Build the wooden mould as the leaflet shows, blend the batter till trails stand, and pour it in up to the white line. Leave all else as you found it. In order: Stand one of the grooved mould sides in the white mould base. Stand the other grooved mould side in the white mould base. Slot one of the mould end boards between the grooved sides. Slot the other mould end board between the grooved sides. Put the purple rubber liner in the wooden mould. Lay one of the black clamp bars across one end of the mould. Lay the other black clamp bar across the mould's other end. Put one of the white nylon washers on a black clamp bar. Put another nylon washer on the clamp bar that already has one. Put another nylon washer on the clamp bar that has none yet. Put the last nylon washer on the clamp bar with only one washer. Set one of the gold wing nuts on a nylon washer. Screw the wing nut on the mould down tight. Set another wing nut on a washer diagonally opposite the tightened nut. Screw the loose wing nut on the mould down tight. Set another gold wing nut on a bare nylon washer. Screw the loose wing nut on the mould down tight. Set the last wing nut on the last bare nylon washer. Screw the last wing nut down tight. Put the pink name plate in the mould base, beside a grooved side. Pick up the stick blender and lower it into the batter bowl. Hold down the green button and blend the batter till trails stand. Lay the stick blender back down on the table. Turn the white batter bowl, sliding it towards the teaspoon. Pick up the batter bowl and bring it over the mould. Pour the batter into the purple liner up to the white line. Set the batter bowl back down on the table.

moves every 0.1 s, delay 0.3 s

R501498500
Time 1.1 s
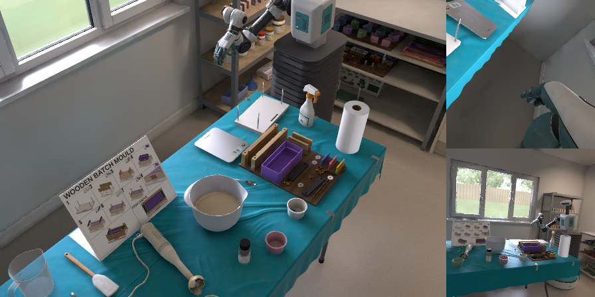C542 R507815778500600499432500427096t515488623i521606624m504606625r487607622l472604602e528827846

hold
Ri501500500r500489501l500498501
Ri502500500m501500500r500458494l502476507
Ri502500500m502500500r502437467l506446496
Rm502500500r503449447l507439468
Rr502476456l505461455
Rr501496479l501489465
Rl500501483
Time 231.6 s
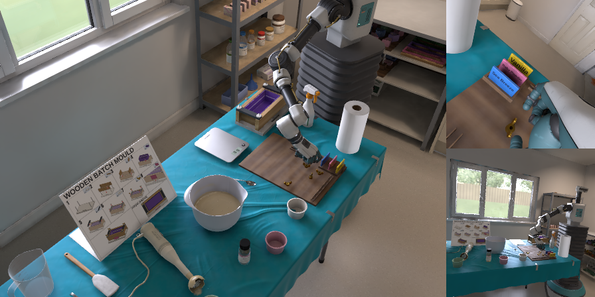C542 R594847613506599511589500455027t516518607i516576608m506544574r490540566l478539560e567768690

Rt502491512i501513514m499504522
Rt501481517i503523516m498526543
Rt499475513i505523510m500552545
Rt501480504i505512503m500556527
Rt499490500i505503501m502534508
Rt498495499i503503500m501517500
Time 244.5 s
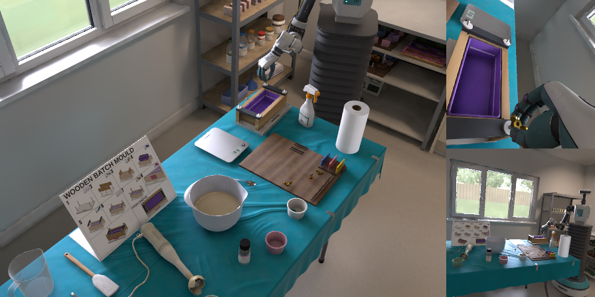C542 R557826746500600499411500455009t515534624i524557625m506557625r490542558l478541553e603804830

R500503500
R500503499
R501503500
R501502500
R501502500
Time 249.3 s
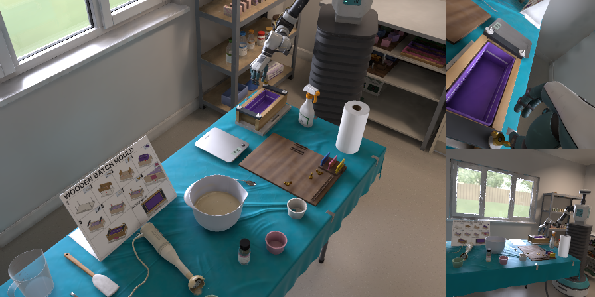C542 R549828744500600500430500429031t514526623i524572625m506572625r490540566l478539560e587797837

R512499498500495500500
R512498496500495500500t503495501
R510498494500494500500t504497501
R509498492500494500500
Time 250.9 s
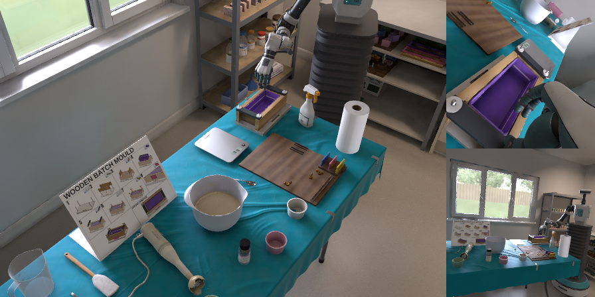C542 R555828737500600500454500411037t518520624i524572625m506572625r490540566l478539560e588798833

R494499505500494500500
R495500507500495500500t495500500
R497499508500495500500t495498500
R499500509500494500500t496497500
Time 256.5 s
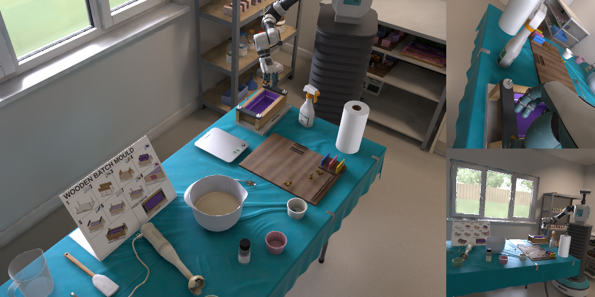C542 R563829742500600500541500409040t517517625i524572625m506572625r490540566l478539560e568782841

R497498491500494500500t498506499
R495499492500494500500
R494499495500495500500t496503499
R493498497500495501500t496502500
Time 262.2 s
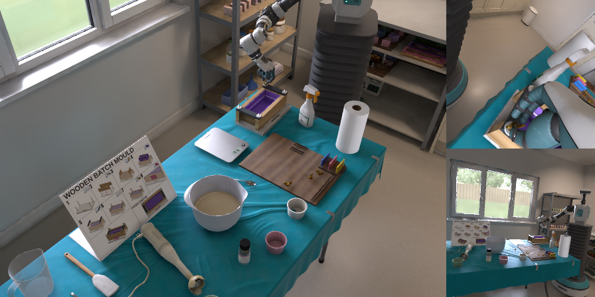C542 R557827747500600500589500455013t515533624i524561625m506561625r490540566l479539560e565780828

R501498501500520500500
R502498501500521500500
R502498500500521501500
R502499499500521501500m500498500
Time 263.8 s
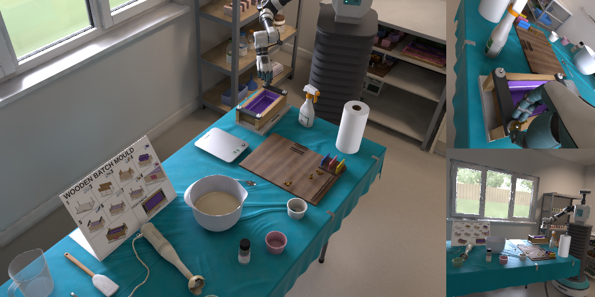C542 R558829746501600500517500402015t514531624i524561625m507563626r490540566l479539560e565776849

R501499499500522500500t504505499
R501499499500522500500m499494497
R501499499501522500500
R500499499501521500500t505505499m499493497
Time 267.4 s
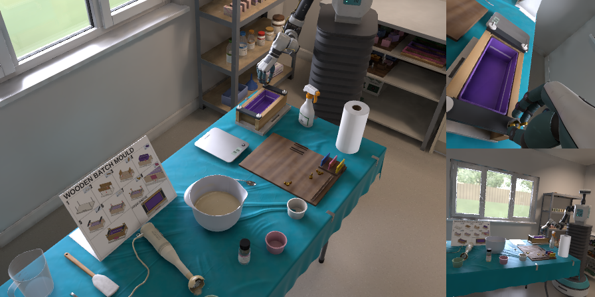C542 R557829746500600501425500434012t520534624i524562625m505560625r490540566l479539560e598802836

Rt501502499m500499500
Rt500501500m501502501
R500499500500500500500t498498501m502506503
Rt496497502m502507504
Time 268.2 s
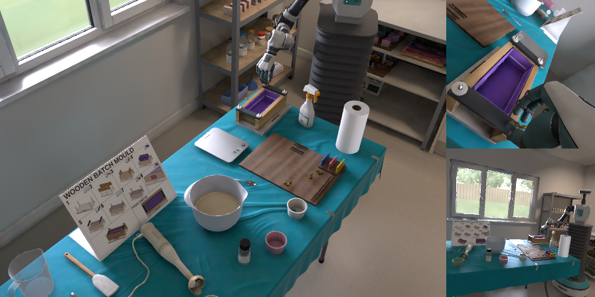C542 R558828746500600500445500416016t524533623i524566625m506563624r490540566l479539560e588796843

R499494500
R492491501t499498500i500501500m500501500
R479489505500501500500
R466492508500502500500
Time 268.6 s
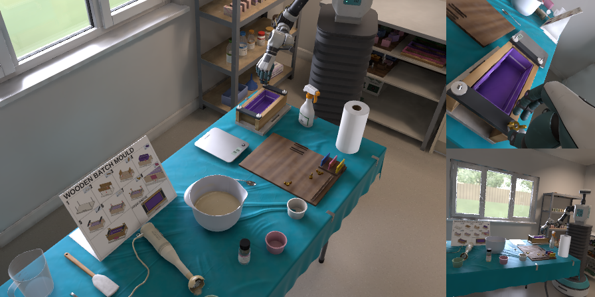C542 R558828746500600500445500416023t516529624i524566625m506566625r490540566l479539560e588796843

R455501512500502500500
R449509513500502500500
R446514514500502501500
R447515513500503501500
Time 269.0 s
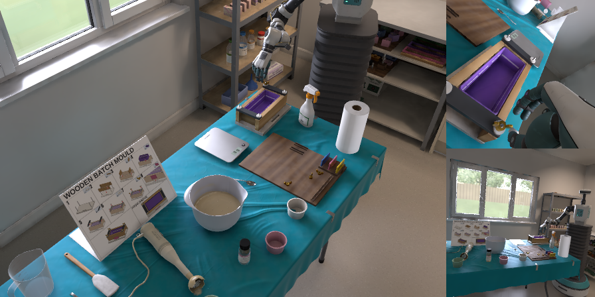C542 R550825748500600500444500417025t515527624i524567625m506567625r490540566l479539560e577788847

R446516513500503500500
R446515513500503500500
R446515514
R446516514500502501500
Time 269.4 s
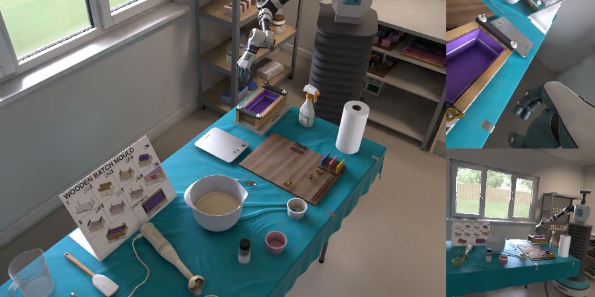C542 R530830753500600500442500419026t515526624i524567625m506567625r490540566l479539560e564773851

R446516514500503501500
R448515513500503501500
R449515513500503501500
R456513511
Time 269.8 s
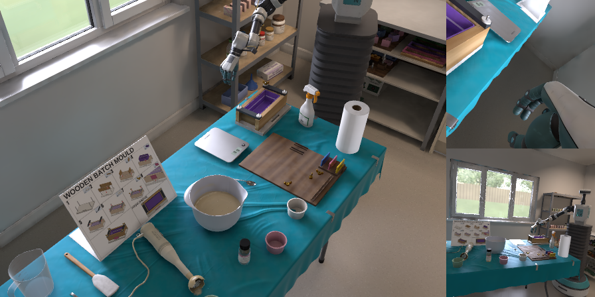C542 R508837758501600500439500420026t515526624i524567625m506567625r490540566l479539560e561771847

R469509508
R482505505
R493501502500501500500
hold
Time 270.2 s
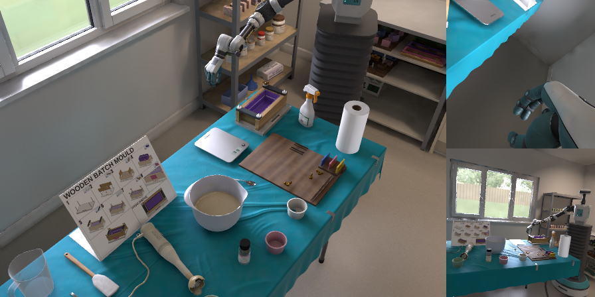C542 R488843763500600500436500423026t515526624i524567625m506567625r490540566l479539560e561774835

hold
hold
hold
hold
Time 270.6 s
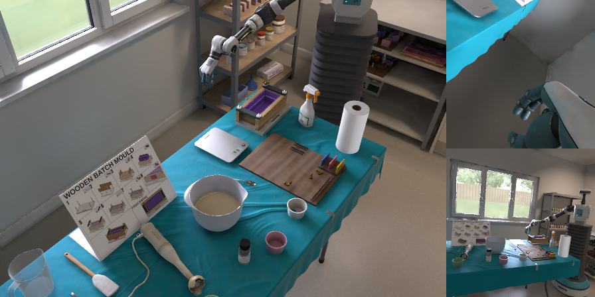C542 R483845765501600500436500423026t515526624i524567625m506567625r490540566l479539560e561775829

R502497501
hold
R502497501
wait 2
B501500502
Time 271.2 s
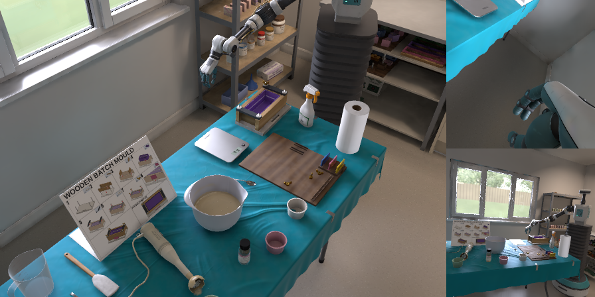C542 R483845765500600500436500423026t515526624i524567625m506567625r490540566l479539560e561774830

B504498508
B510496519
B516494531
B521493542
B526491552
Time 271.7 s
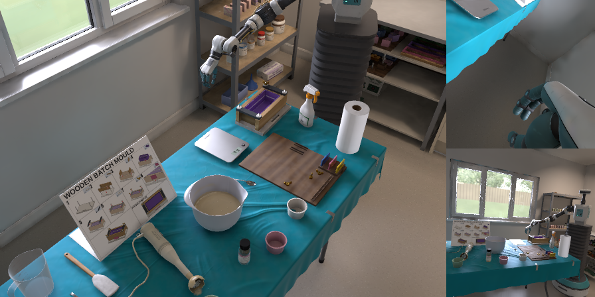C542 R483844763500600500436500423026t515526624i524567625m506567625r490540566l479539560e560774829

B531489562
B535488569
B538488574
B540488578
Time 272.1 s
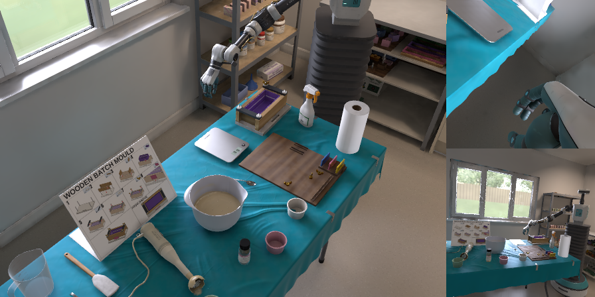C542 R486845735501600500446500416026t515526624i524567625m506567625r490540566l479539560e555775808

B541487581
B542487583
B541487581
B540488578
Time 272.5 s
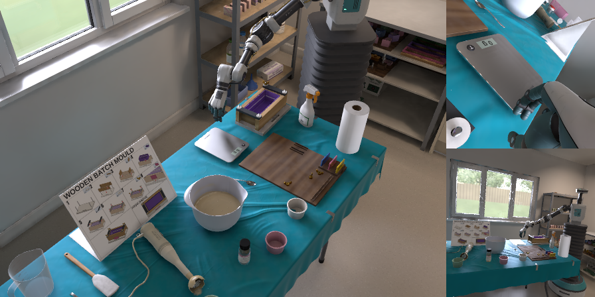C542 R500845683501600500465500407026t515526624i524567625m506567625r490540566l479539560e552774770

B537488573
B534489567
B530490560
R501497503 B525492550
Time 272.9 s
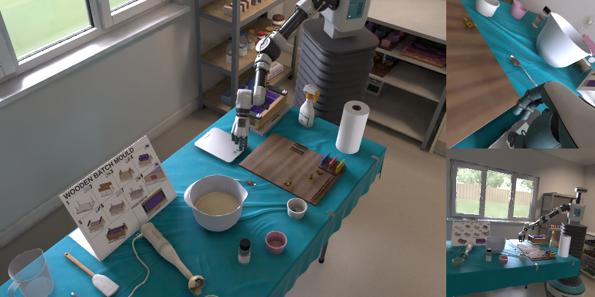C542 R527845631500600500487500401026t515526624i524567625m506567625r490540566l479539560e558774728

B519493539
B514495528
B508497516
hold
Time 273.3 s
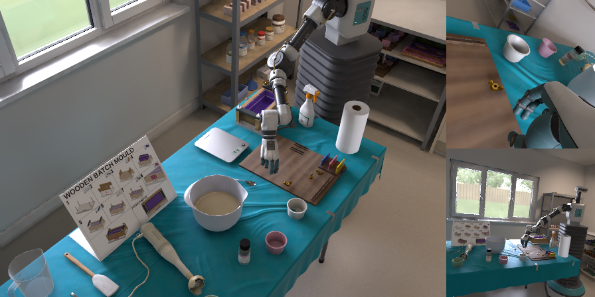C542 R556845597500600500505500400026t515526624i524567625m506567625r490540566l479539560e568774698

hold
hold
hold
hold
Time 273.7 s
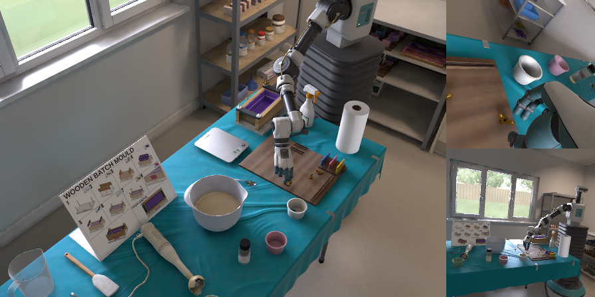C542 R567845587500600500511500401026t515526624i524567625m506567625r490540566l479539560e573774689

R508505496500499500500
R514510492
R514509493500498500500
R507502498500499501500
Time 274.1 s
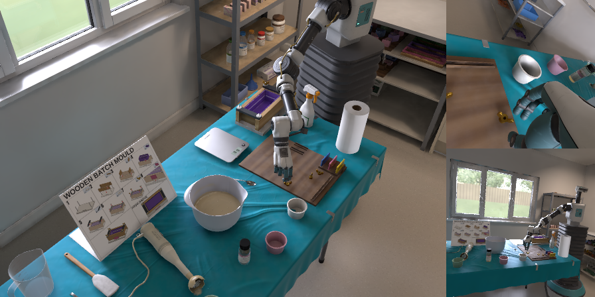C542 R566845588500600500510500401026t515526624i524567625m506567625r490540566l479539560e573774689

hold
R500497502
hold
hold
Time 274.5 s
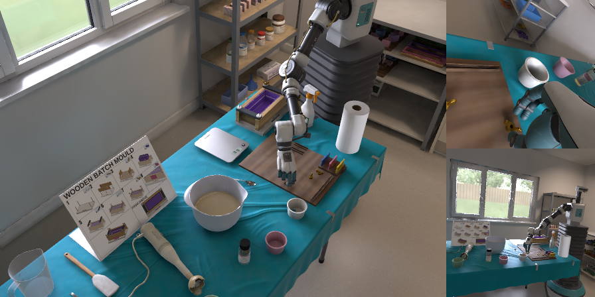C542 R570848585500600500512500401026t515526624i524567625m506567625r490540566l479539560e579777685

hold
R501501502
R501504503
R501508503
R501510503500499500500
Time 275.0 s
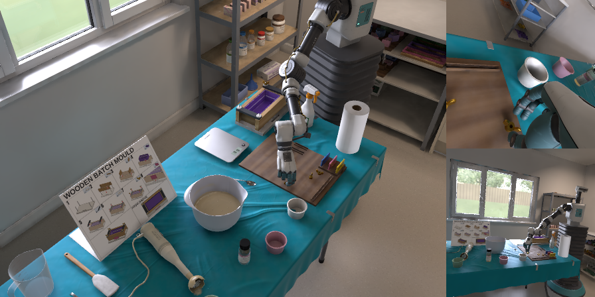C542 R570848585500600500512500401026t515526624i524567625m506567625r490540566l479539560e579777685

R502509502
R502505502
R501501502
hold
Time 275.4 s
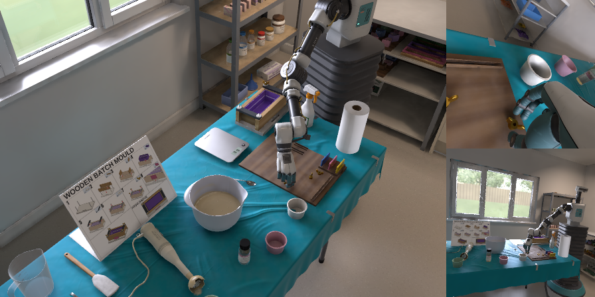C542 R570851586500600500513500401026t515526624i524567625m506567625r490540566l479539560e582777684

hold
Rt500505500i500495500m500495500
hold
Rt500505500i500494500m500495500
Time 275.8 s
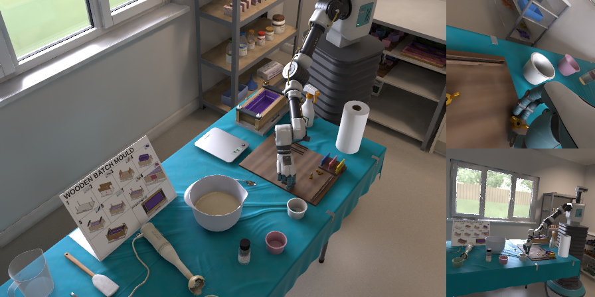C542 R570853586500600500513500401026t515526624i524567625m506567625r490540566l479539560e583778683

Rt500505500i500494500m500495500
Rt500505500i500494500m500495500
Rt500506500i500494500m500495500
Rt499507499i499494500m500495500
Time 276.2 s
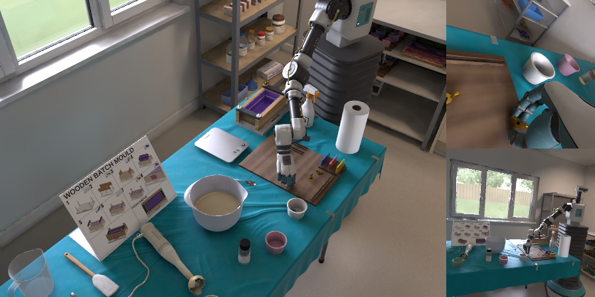C542 R570853586500600500513500401018t515529625i524562626m506562625r490540566l479539560e583778683

Rt499509499i499494500m500495500
Rt499505499i499498500m500499500
Rt500509497i499497498m500498498l500500499
Rt501514495i499496497m500496497r500500497l500500497
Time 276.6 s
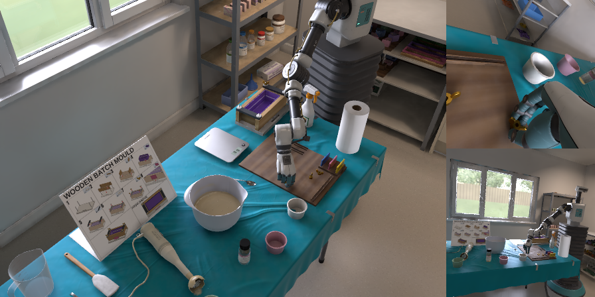C542 R570853586500600501513501401011t516531626i524556626m506557626r490540566l479539560e583777683

Rt500513496i499495498l501500497
Rr500500497
Rr500500497l501501498
Rl501500498
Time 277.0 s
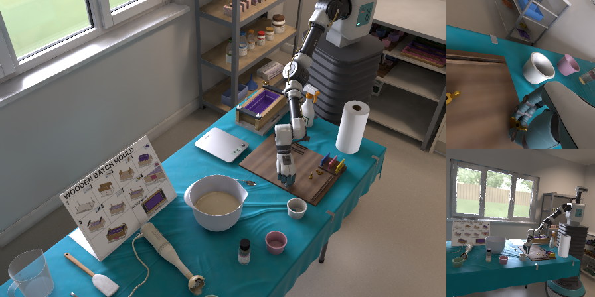C542 R570853586500600501513501401008t516532625i524555625m506556625r490540564l478539558e583777683

hold
Rr500500497l500500498
hold
R502497501
R502495501r500501498l500501498
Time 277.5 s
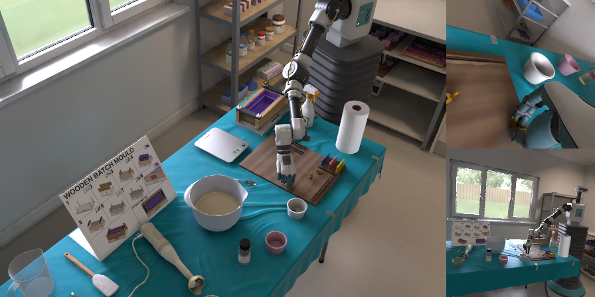C542 R570853586500600500513500401008t515532625i524555626m506556625r490540561l479539555e583777683

R501490501
R500482501
R501478502t501511497i499495498r499501499l500501499
R501480502
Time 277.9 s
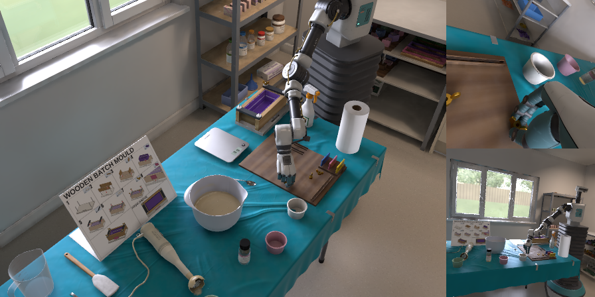C542 R570853586500600500513500401008t515533625i524555626m506556625r490540558l479540553e583778683

R501486502
Rr500502499
hold
hold
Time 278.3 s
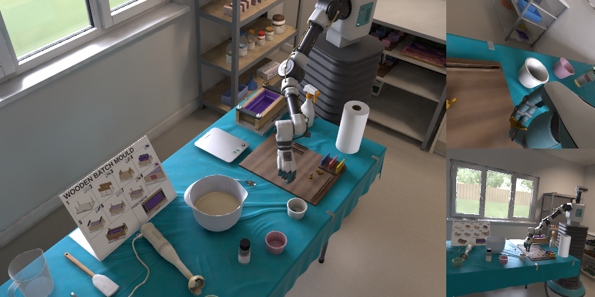C542 R570847586500600500513500401008t515533625i524555626m506556625r490541557l478541551e578776686

B497500496
B489501485
B476502468
B464503452
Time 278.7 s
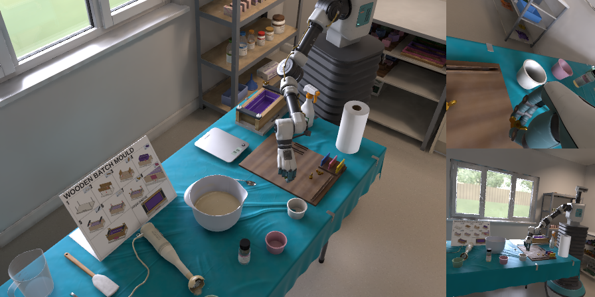C542 R570846586500600500513500401008t515533625i524555626m506556625r490543556l478542551e577776686

B455504439
B450505432
B448506429
B449506430
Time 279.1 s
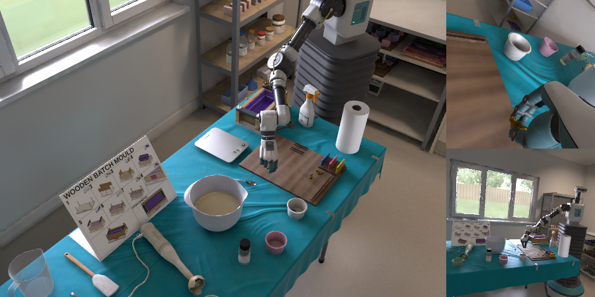C542 R547846605500600501503501400008t515533625i524555626m506556625r490543556l478542551e567776702

B454506437
B462504448
B473503462
B485501478
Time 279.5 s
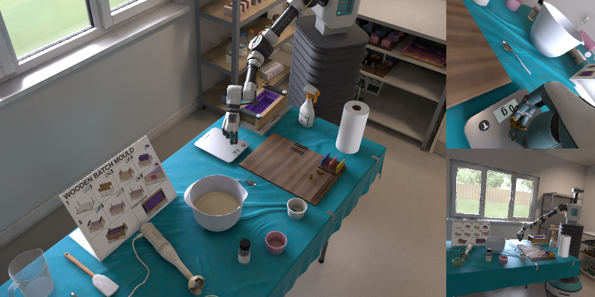C542 R509845652500600500482500402008t515533625i524555626m506556625r490543556l478542551e549776740

hold
hold
hold
hold
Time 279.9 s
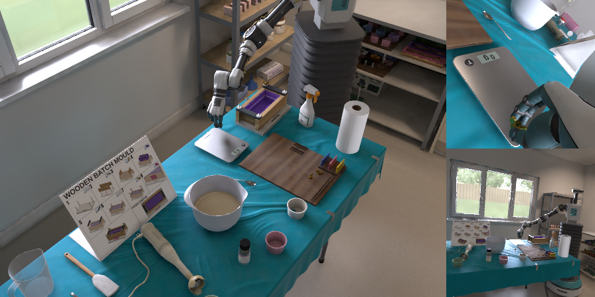C542 R495845676500600499473500404008t515533625i524555626m506556625r490543556l478542551e542776764

hold
hold
hold
hold
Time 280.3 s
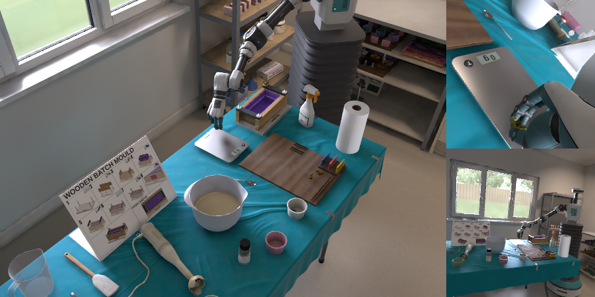C542 R496846674500600501473501404008t515533625i524555626m506556625r490543556l478542551e542776764

hold
R507495501500502500500
R515491502500505500500
R527485504500510500500
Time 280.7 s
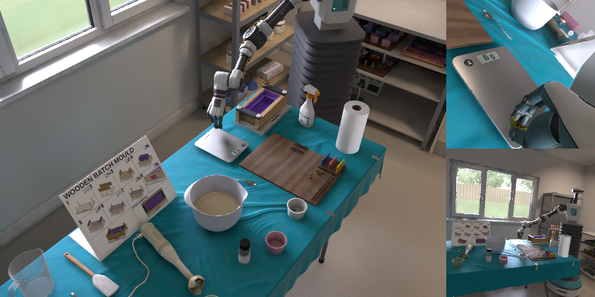C542 R496845675500600500473500404008t515533625i524555626m506556625r490543556l478542551e542776764

R537480505499514500500
R545475505499518500500
R549473505499520499500
R552473504499521499500
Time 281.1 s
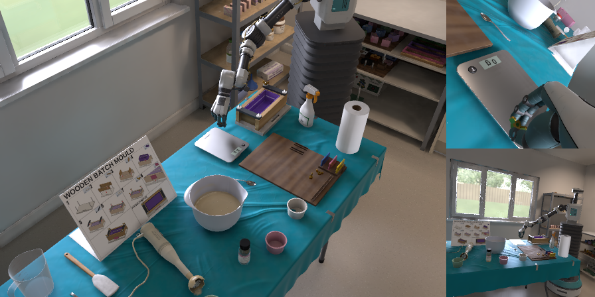C542 R502842675500600500465500406008t515533625i524555626m506556625r490543556l478542551e541777770

R551473505499520499500
R551475504499520499500
R550477504500520499500
R545485503500518499500
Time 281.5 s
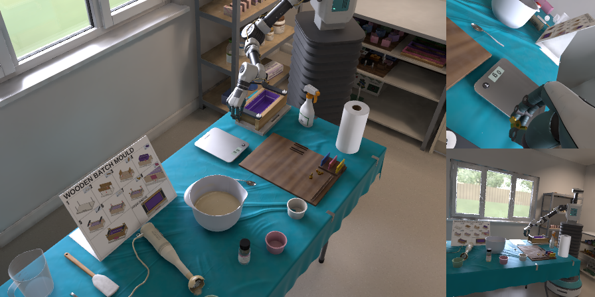C542 R521832677500600498442499419008t515533625i524555626m506556625r490543556l478542551e541780779

R538492503500515499500
R525499502500510500500
R514501501
hold
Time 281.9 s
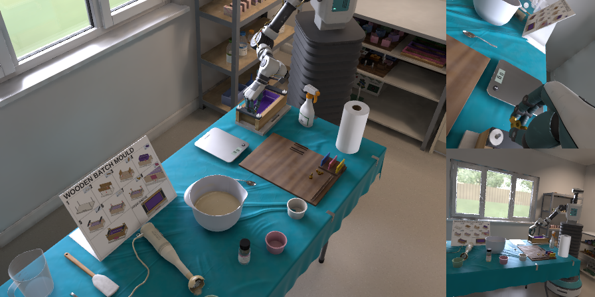C542 R538825678500600497423498436008t515533625i524555626m506556625r490543556l478542551e552790776

hold
hold
hold
R502499500t502511498m499495498
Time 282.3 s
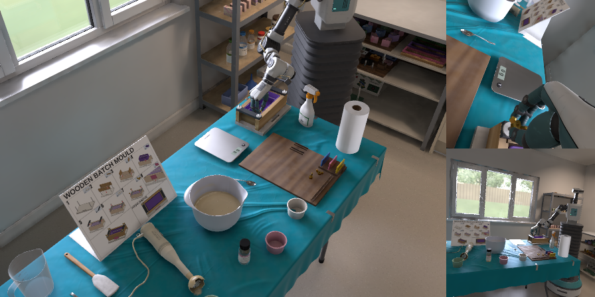C542 R543826679500600497420498441008t515533625i524555626m506556625r490543556l478542551e561795774

hold
R501501501
R500502501
R500504501
R501503501
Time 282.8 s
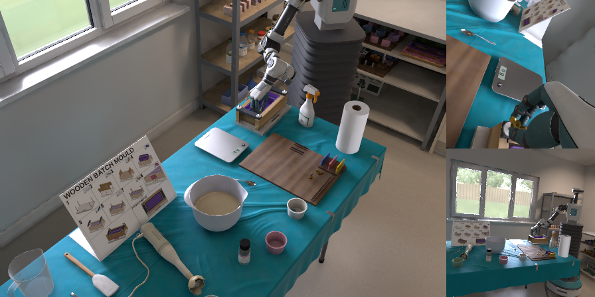C542 R543826679500600497420498441008t516533625i524555626m506556625r490543556l478542551e561795774

R502503501
R501502501
R501502500
Rt500510497i499494498
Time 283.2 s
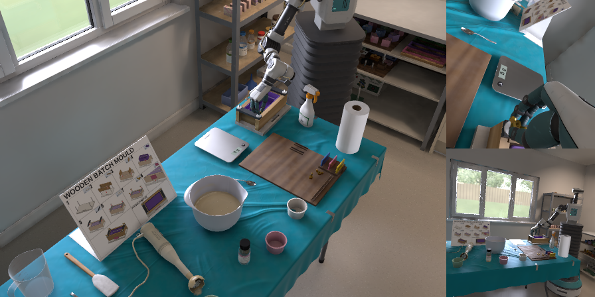C542 R543827679500600497420498440008t516533625i524555626m506556625r490543556l478542551e562796775

hold
hold
hold
R501499501
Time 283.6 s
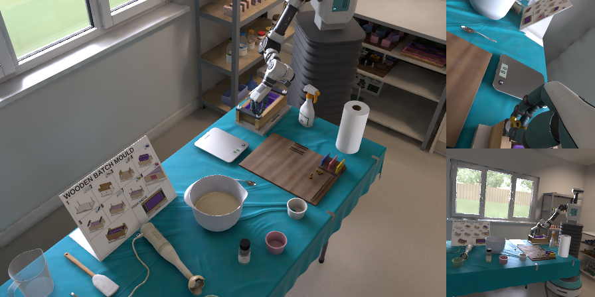C542 R543829679500600497420498441008t516533625i524555626m506556625r490543556l478542551e562796775

R500501501
R500502501
R500502500
hold
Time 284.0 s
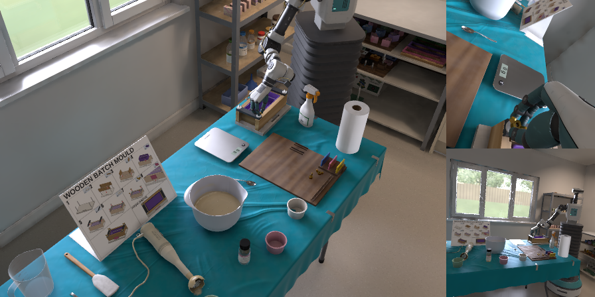C542 R543829679500600497420498440007t516533625i524555626m506556625r490543556l478542551e562796775

hold
R501500501
hold
hold
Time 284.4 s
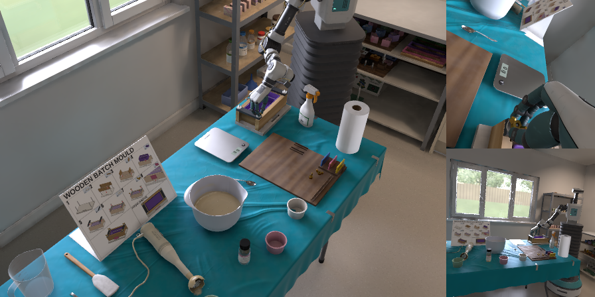C542 R543830679500600497420498440007t516533625i524555626m506556625r490543556l478542551e562796775

Rt500505498i499498499m500498499
R501499501t500499500i500499500m500499500
R501498501501501500500t500498500i500502500m500502500
R502496500t500496500i500504500m500504500
R501494499502500500500t500491499i501512499m500511499r500499502l500499501
R501493498t500489499i500519499m500516499r500497503l500499504
R500493496502500500500t499492499i499513499m500512500r500498506l500499503
R500496494t499497500i499506500r500499504l501499505
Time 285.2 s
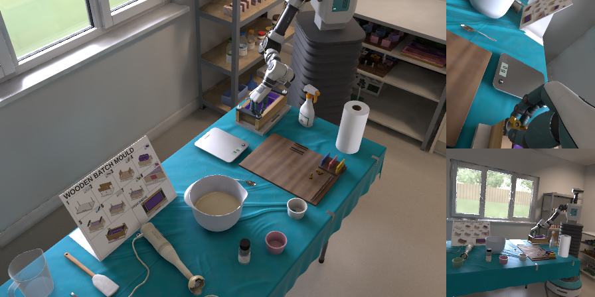C542 R543829679500600497419499441011t516531625i525556626m506557625r490543556l478542551e563796775

R499497490501498500500l500500503
R499498489500496500500m501500500r500500502l500500503
R499498488500494500500r500500502l500500502
R498498490500494501500r500500502
